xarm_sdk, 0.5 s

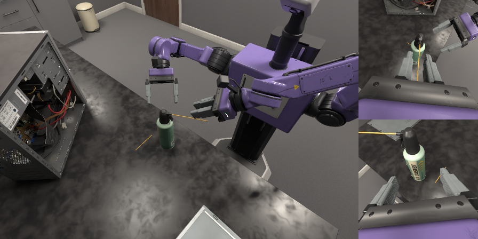R 423 -285 169, 60 54 -59, 69 -73 4, 94. L 447 -107 259, 33 -76 -56, -92 -40 1, 27. Camera 798 117 729, -48 -41 -78, -63 78 -2
right.set_servo_cartesian([423.4, -285.1, 168.9, 176.4, -53.5, 46.2])
right.set_gripper_position(850)
left.set_servo_cartesian([446.9, -107.0, 258.7, 179.2, -56.1, -66.0])
left.set_gripper_position(240)

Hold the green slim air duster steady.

right.set_servo_cartesian([444.7, -258.2, 140.3, 179.8, -57.0, 44.1])
left.set_servo_cartesian([445.5, -120.9, 255.6, 179.9, -54.9, -65.3])
